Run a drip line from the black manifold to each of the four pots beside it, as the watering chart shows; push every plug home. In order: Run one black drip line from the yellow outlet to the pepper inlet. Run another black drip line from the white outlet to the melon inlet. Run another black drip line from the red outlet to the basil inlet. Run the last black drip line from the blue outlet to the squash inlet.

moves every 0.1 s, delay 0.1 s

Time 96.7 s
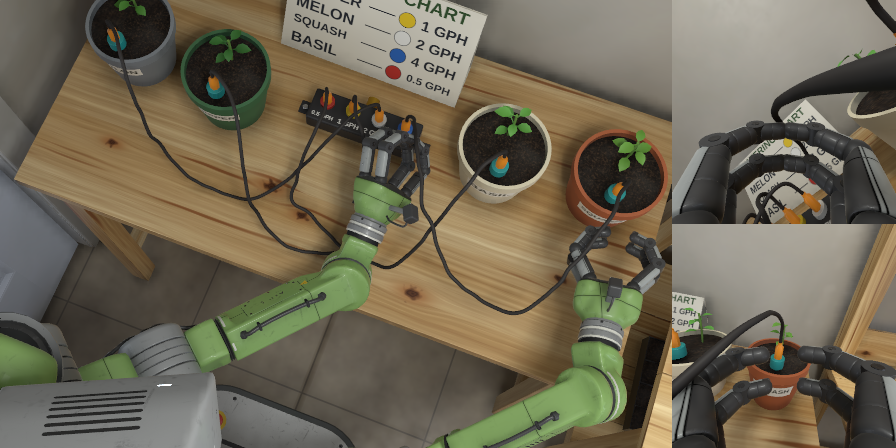C574 R604807334529515594594479474026t518479630i518521630m482521631r482480631e519821244 L528810377542475587568573488000t519505629i518496630m482496630r482505630e437810286

R497489491491498495500 L495453494507526497500
R498492494493498496500 L495468496503519499500
R499495496496499498500 L496483497501510502500
R499496497497500499500 L498487497502506503500
R498497498498500498500 L498487497502505503500
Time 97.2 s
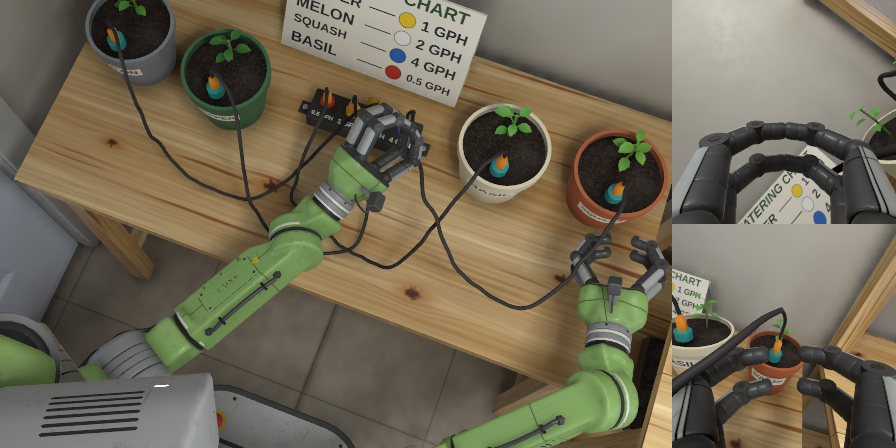C574 R604803330528525593593470480026t518479630i518521630m482521631r482480631e521818245 L526791375568468566561575473000t519505629i518496630m482496630r482505630e424816284

R498496498498499498500 L497489498502505503500
R498496497498499499500 L497488497502505503500
R499496497498499499500 L497486497502505503500t500483487i500525478m500526477r500473477
R498496497497499498500 L497483495505505506500t500487490i500520483m500521482r500478482
R497492495494499496500 L496479491510504512500t499491493i500515488m500516487r500483487
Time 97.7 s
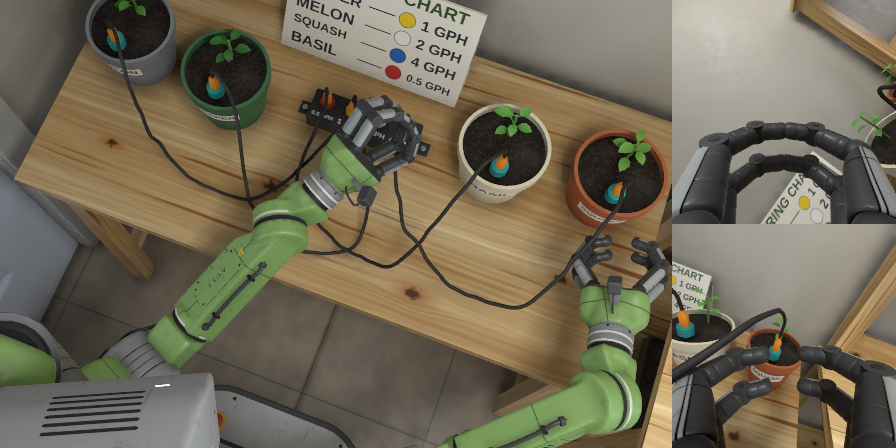C574 R603802329528528592592466483026t518479630i518521630m482521631r482480631e522817245 L526785373576471559552580472000t519505629i518496630m482496630r482505630e425829286

R497489493493499495500 L494474488515503516500t499496496i500509493m500510492r500489492
R497488493493499496500 L492474485516502516500t500500499i500502498m500503497r500496497
R497489493494499497500 L491476482514501513500t500502500i500499500m500500499r500500499
R498488493494499497500 L491479478511502509500t500502500i500498500m500500499r500500499
R498490493495499497500 L492483479508502505500
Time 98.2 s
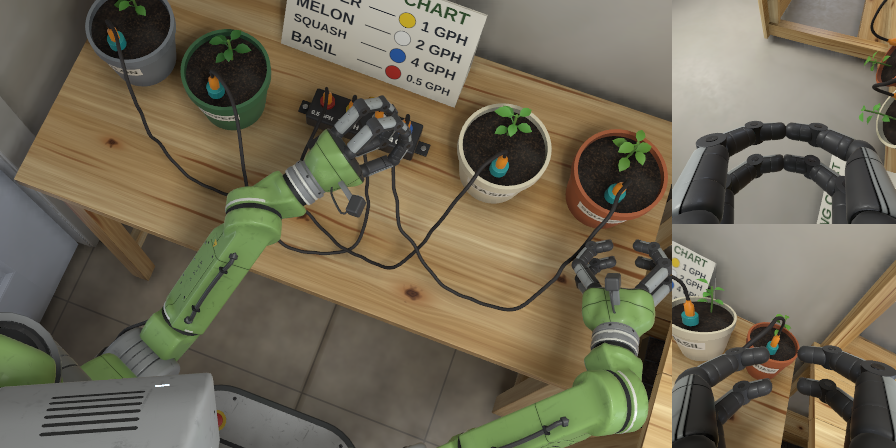C574 R603797326528536589590458488026t518479630i518521630m482521631r482480631e523815245 L523774366584477550531595492000t518508630i518494630m482494630r482506630e425828287

L494491488504501502500t500498498i500503498m500503497r500497497
Lt500490493i500515490m500514489r500486489
L499499500t500483487i500523480m500523479r500477479
Lt500486489i500520482m500521482r500479482
Lt500490493i500515488m500516488r500484488
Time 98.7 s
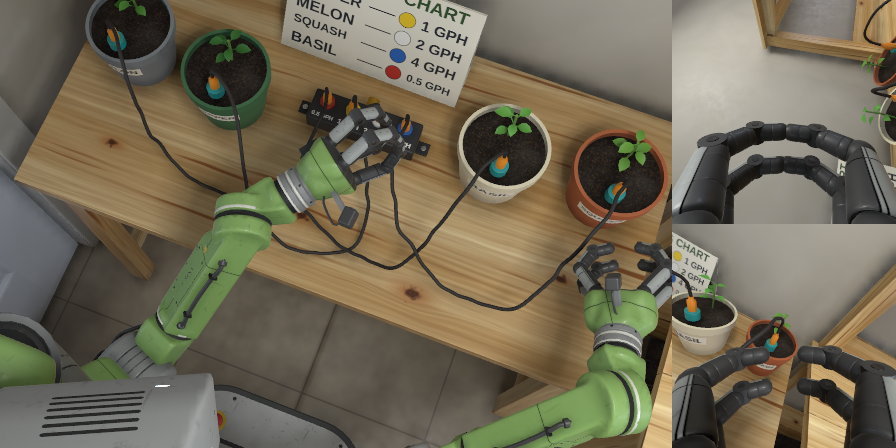C574 R603796325529539588589456490026t518479630i518521630m482521631r482480631e524813246 L521770362585477548527596496000t518506628i518496628m482495627r482505628e424828286

Lt500495496i500510493m500510493r500490493
Lt500499499i500504498m500504498r500496498
Lt500503501i500497501m500498501r500502501
Lt500503501i500496501m500497501r500502501
Lm500498501r500502501
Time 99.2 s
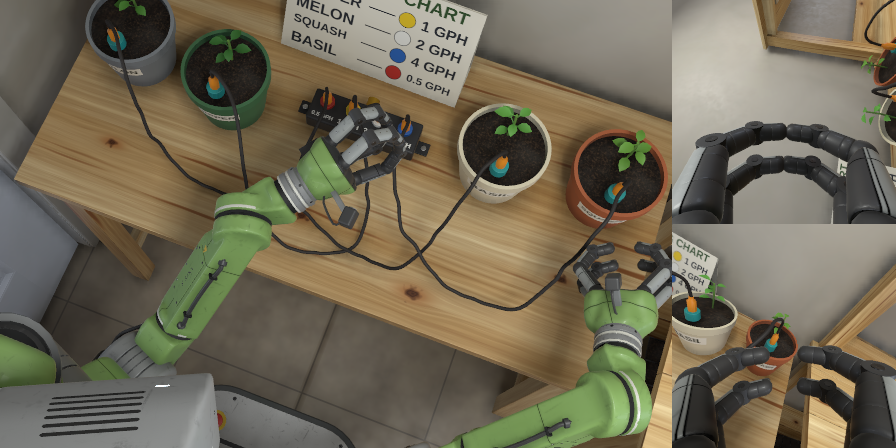C574 R602796325529539588589456490026t518479630i518521630m482521631r482480631e524813246 L521770362585477548528596496000t518509629i518495628m482493628r482507628e424828286

Lt500495497i500508495m500507495r500493495
Lt500500502i500499502m500497502r500503502
Lt500500502i500498503
Lm500496503r500503503
Lt500498500i500500501m500499501
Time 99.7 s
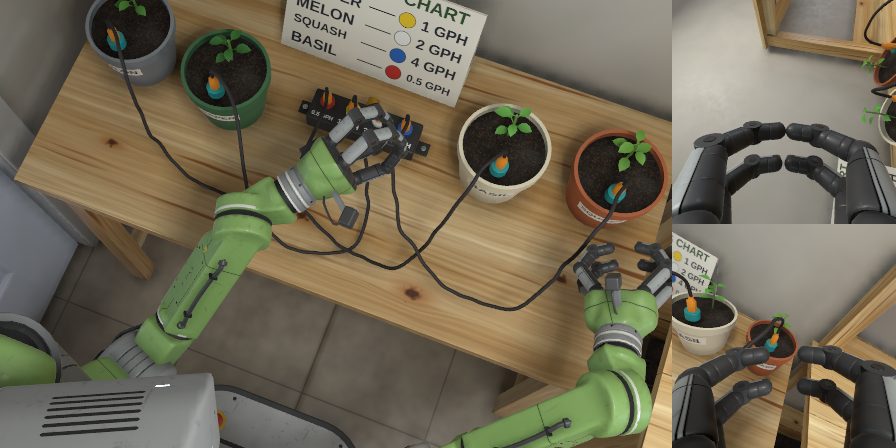C574 R602796325529539588589456490026t518479630i518521630m482521631r482480631e524813246 L521770362585477548528596496000t518509630i518493630m482490630r482509630e424828286

Lr500499500
L498499499t500505500i500494500m500496500r500504500
L490499499503498504500t500511501i500488500m500491500r500510500
L481499499506496508500t500515502i500484500m500486500r500514500
L475498498508495512500t500514501i500486500m500487500r500514500
R498498499 L473498498510494516500t500508500r500509500
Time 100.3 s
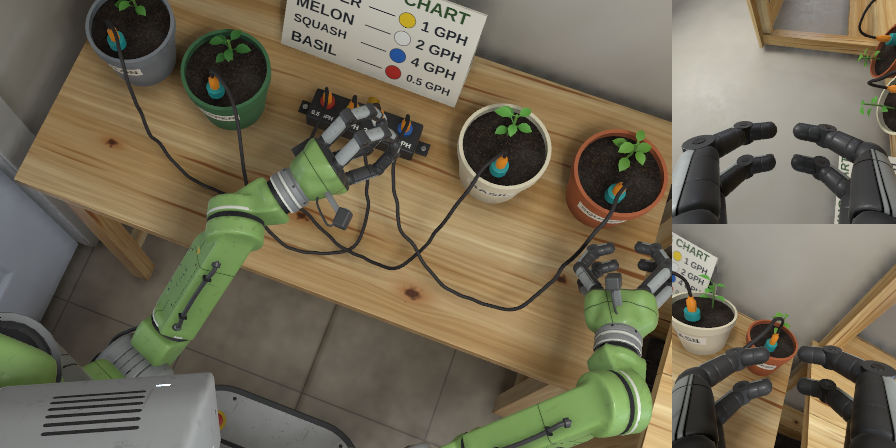C574 R603796325529539588589456490026t518479630i518521630m482521631r482480631e524813246 L517770362585480549522598501019t518518631i518483631m482482630r482518631e422828285

L472498499512492519500r500504500
L472499499512492521500t500500499
L473498499511492520500
L474498499509493518500m500501501r500499500
L476498498507493515500m500501500
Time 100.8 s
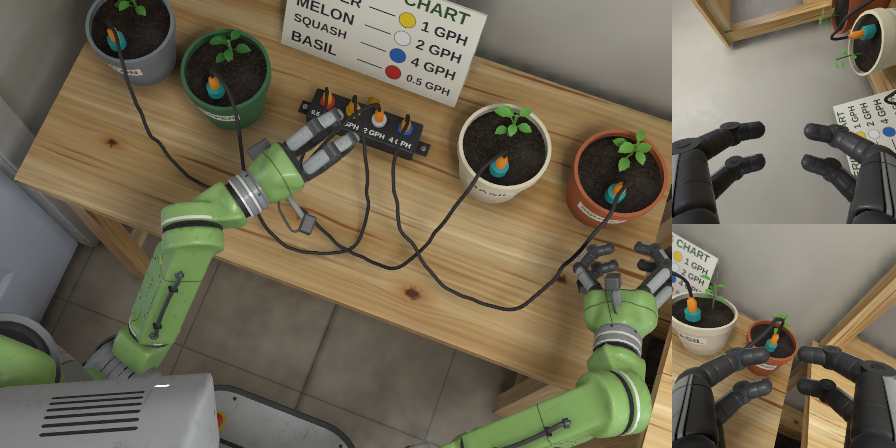C574 R602796325529539588589456490026t518479630i518521630m482521631r482480631e524813246 L503770361581498558486596523036t518526631i518474631m482474630r482526631e418826282

L478499499505494511500i500501500m500501500
L486499499503497506500
hold
hold
hold
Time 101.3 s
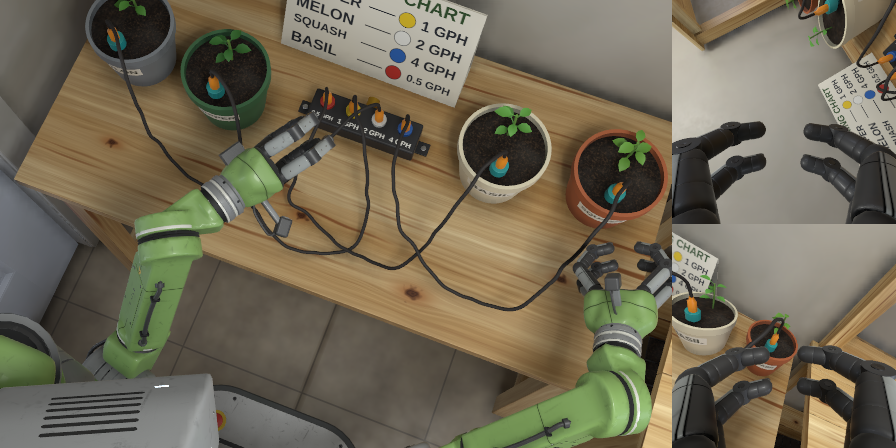C574 R602795325529539588589456490026t518479630i518521630m482521631r482480631e524813246 L494770361576507564468590529035t518526630i518475631m482474631r482525631e417825281

L499499499
hold
hold
hold
hold
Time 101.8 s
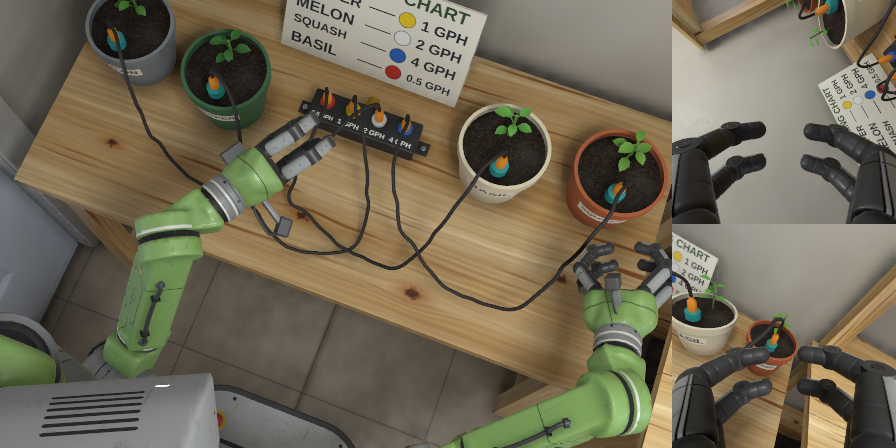C574 R602796325529539588589456490026t518479630i518521630m482521631r482480631e524813246 L494770361576507564468590529035t518526630i518475631m482474631r482525631e417825281

hold
hold
hold
hold
hold
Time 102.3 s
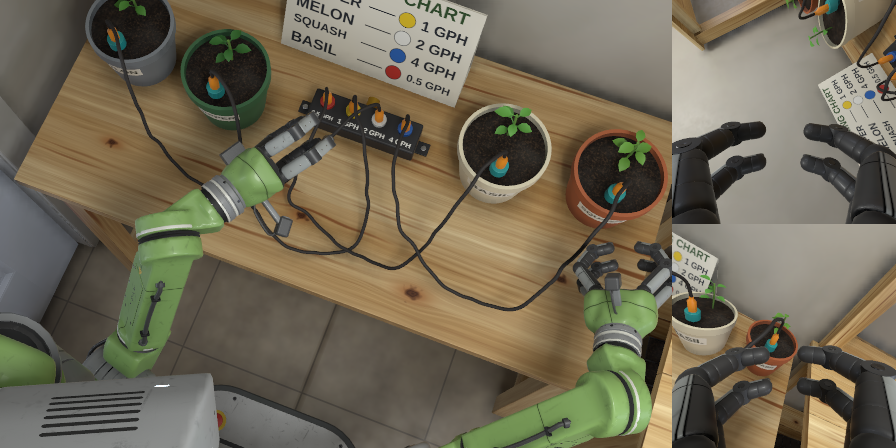C574 R602796325529539588589456490026t518479630i518521630m482521631r482480631e524813246 L494770361576507564468590529035t518526630i518475631m482474631r482525631e417825281

done
